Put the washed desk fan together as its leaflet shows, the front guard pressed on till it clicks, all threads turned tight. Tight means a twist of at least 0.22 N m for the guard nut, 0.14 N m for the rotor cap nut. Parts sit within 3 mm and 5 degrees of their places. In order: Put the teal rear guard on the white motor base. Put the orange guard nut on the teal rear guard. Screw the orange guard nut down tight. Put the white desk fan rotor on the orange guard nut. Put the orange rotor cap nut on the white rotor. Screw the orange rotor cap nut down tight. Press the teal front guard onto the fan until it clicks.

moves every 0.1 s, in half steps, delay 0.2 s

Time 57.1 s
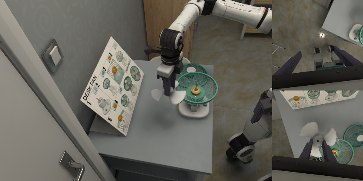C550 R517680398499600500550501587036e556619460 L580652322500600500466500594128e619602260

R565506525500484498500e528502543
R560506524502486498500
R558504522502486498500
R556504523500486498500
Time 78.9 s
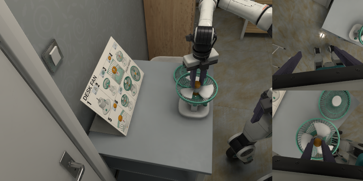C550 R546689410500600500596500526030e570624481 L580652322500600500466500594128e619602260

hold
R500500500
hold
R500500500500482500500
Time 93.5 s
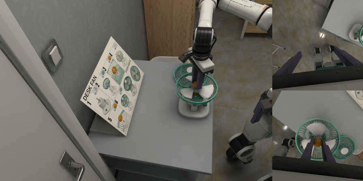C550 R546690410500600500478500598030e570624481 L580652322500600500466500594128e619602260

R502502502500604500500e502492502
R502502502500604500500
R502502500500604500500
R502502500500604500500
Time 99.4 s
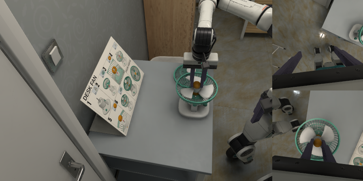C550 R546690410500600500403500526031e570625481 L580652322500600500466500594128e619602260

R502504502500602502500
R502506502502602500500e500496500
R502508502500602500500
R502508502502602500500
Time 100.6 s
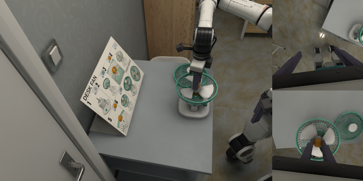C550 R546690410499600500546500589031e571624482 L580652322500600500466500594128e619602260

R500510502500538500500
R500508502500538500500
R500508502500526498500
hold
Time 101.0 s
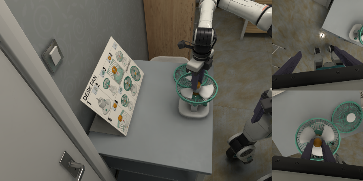C550 R546691410500600500569500573031e570624482 L580652322500600500466500594128e619602260

hold
R500500500500500500500
hold
hold
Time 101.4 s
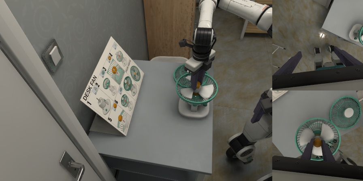C550 R546691410500600500576500565030e571624482 L580652322500600500466500594128e619602260

hold
R500500500500500500518
hold
hold
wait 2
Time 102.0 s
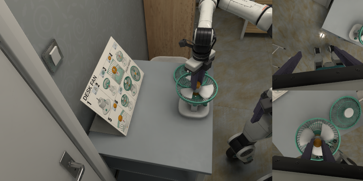C550 R546691410500600500576500565034e571624482 L580652322500600500466500594128e619602260

R500494500
R500482502500502500526
R501470512
R502462528
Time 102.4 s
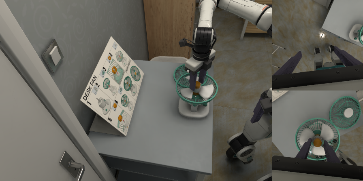C550 R546690410500600500576500565059e571624482 L580652322500600500466500594128e619602260

R505468552
R508482574502500500500
R509494588
R508500594
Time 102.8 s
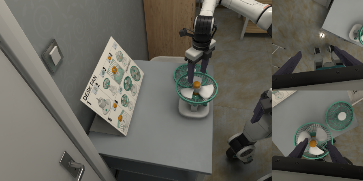C550 R547683419500600500577500564074e576624486 L580652322500600500466500594128e619602260

R508510590
R505522581
R505538571
R505554560
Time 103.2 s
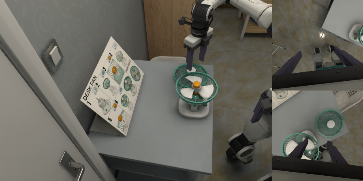C550 R549684439500600500577500564074e591631497 L580652322500600500466500594128e619602260

R505564552
R505566550e548518512
R502566549e543520509
R502564547
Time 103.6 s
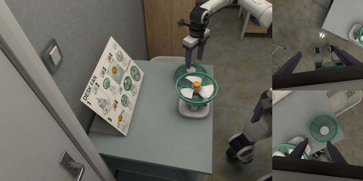C550 R550696452500600500577500564074e604635502 L580652322500600500466500594128e619602260

R503556540
R505544532
R502524518
R500510508
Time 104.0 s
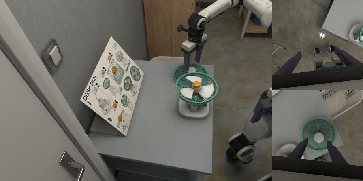C550 R551709462500600500577500564074e612638503 L580652322500600500466500594128e619602260

R500502502500502500500
hold
hold
R500506498
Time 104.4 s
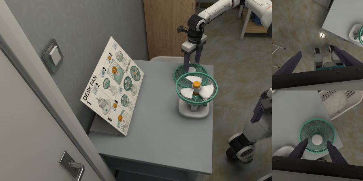C550 R551712463500600500577500564074e614638504 L580652322500600500466500594128e619602260

R500516498
R500526498
R500532498
R500530498
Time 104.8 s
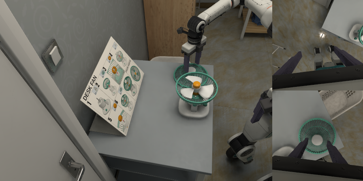C550 R551714463500600500577500564074e613638504 L580652322500600500466500594128e619602260

R498524500
R500514500
hold
R500500500
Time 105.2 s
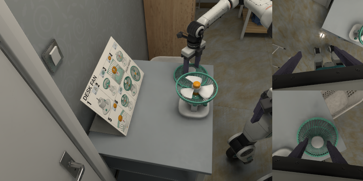C550 R551720463500600500577500564074e612637503 L580652322500600500466500594128e619602260

R500500500500500500460
R500500500500500500460
R500500500500500500460
hold
R500500500500500500460
R500500500500500500490
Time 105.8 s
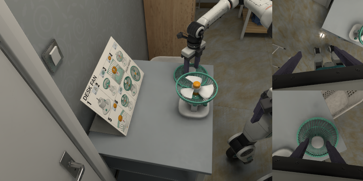C550 R551720463500600500577500564057e612637503 L580652322500600500466500594128e619602260

R500500500500500500490
R500500500500500500490
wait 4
R500484500
R500466500
R500444500
R500426500e506508501
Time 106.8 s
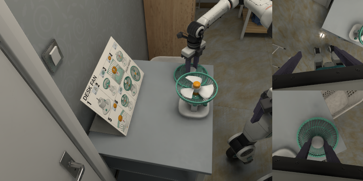C550 R551719463500600500577500564047e612637503 L580652322500600500466500594128e619602260

R500414500e502512500
R500408500
R500406500
R500406498
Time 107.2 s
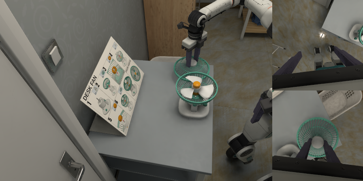C550 R551704463500600500577500564047e614639504 L580652322500600500466500594128e619602260

R499408496
R500414492
R498430474
R494452454
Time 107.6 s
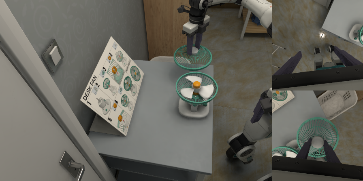C550 R551682463500600500577500564047e610638503 L580652322500600500466500594128e619602260

R493476430
R491492414
R492498408
R494500407
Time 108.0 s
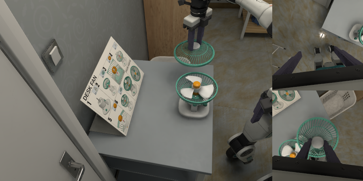C550 R550671453500600500577500564047e600633500 L580652322500600500466500594128e619602260

R493502413
R493504422e448474466
R493504430e453472465
R494504436
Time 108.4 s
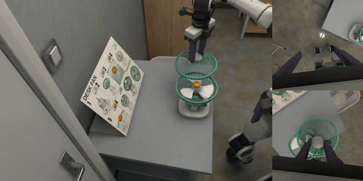C550 R548671433500600501577499564047e585627493 L580652322500600500466500594128e619602260

R495506438
R495506442
R496506454
R497504468
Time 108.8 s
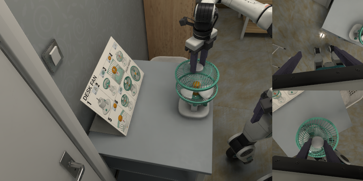C550 R547672418500600501577499564047e575622485 L580652322500600500466500594128e619602260

R499502484
hold
hold
R500502500
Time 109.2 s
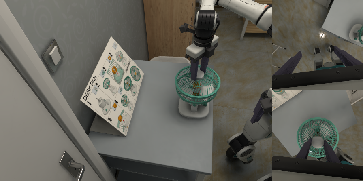C550 R546673410500600500577500564047e570620480 L580652322500600500466500594128e619602260

R500504500
R500512500
R500520500
R500526500
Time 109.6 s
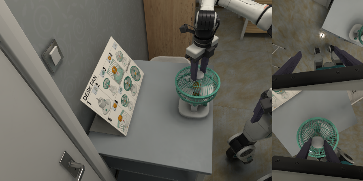C550 R546674410500600500577500564047e570621480 L580652322500600500466500594128e619602260

R500528500
R500522500
R500516500
R500512500
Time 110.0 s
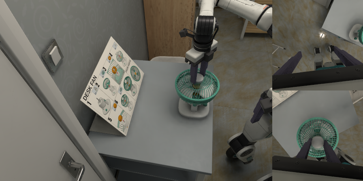C550 R546679410500600500577500564047e570623481 L580652322500600500466500594128e619602260

R500508500
hold
hold
hold
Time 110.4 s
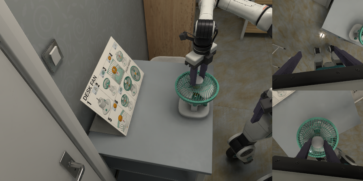C550 R546682410500600500577500564047e570624481 L580652322500600500466500594128e619602260

R500500500
R500504500
R500506500
R500508500
R500512500
R500514500
R500518500
R500520500
R500524500500500500500
R500526500
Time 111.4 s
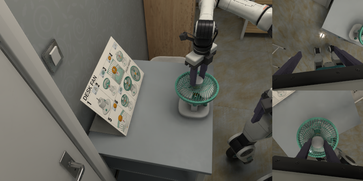C550 R546682410500600500577500564047e570624481 L580652322500600500466500594128e619602260

R500528500
R500530500
R498502500
hold
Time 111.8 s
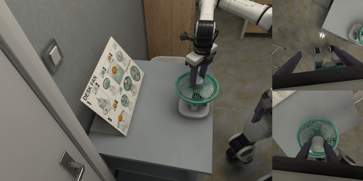C550 R546683410499600501577500564047e570624481 L581652322500600500466500594128e619602260

hold
hold
hold
hold
